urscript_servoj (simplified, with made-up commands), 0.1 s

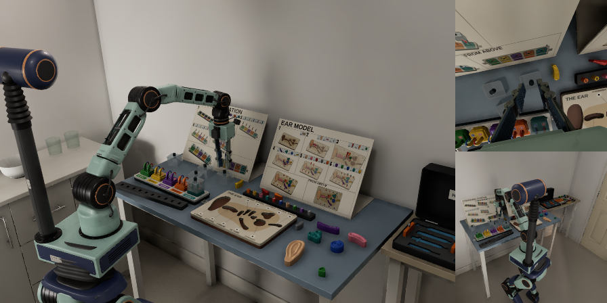R joints 11 42 -13 69 9 70 -12, 604 -190 92, 0 0 -100, -20 -98 0, 32. Torso joints 289. Base. Camera -1003 -1048 935, 81 42 -40, 44 -90 -5
servoj([0.1836, 0.7360, -0.2355, 1.1993, 0.1658, 1.2250, -0.2102])
rq_move(196)
set_torso([0.289])
set_base([0.000, 0.000, 0.0000])

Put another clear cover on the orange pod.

servoj([0.1862, 0.7431, -0.2340, 1.2108, 0.1672, 1.2071, -0.2137])
